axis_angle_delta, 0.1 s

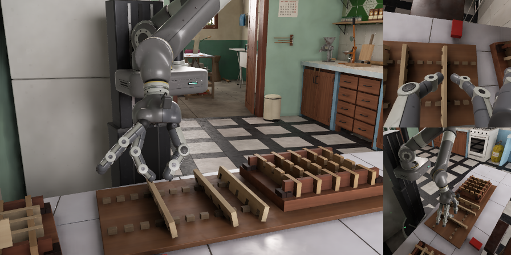R 520 -208 116, 40 -18 -90, -26 -96 8, 15, tips 0 -21 175, 30 125 157, 0 18 178, -30 124 157. Base. Camera 1189 -522 415, -83 50 -26, 51 86 0

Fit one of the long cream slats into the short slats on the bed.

position: -0.1 -0.3 -0.3; rotation: -0.64 -0.46 -0.62 0.2; gripper: 1.6; thumb: 0.0 0.0 0.0; index: 0.0 0.0 0.0; middle: 0.0 0.0 0.0; ring: 0.0 -0.1 0.1
base: 0.0 0.0 0.0
